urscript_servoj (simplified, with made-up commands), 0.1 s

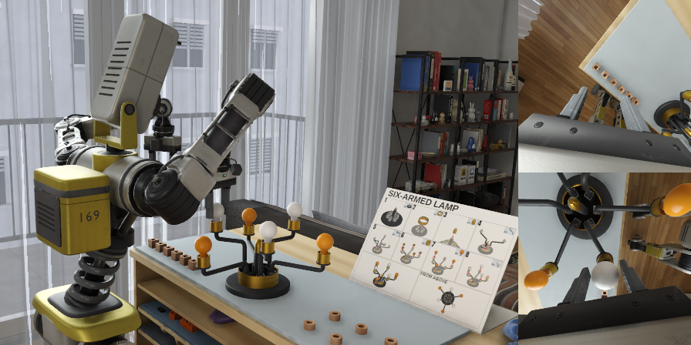R joints 134 1 -123 100 136 -62 151, 363 27 210, 0 -1 -100, -98 -20 0, 54. L joints 115 71 -95 106 -77 106 -118, 391 349 267, 0 1 -100, 43 -90 0, 60. Torso joints 441. Base. Camera -585 -1176 613, 66 73 -18, 74 -67 3
right: servoj([2.3474, 0.0216, -2.1421, 1.7378, 2.3652, -1.0777, 2.6324])
right: rq_move(131)
left: servoj([2.0097, 1.2324, -1.6557, 1.8422, -1.3424, 1.8498, -2.0604])
left: rq_move(116)
set_torso([0.441])
set_base([0.000, 0.000, 0.0000])

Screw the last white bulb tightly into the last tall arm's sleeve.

right: servoj([2.3409, 0.0260, -2.1353, 1.7381, 2.3553, -1.0828, 2.6040])
set_base([0.000, 0.000, 0.0002])
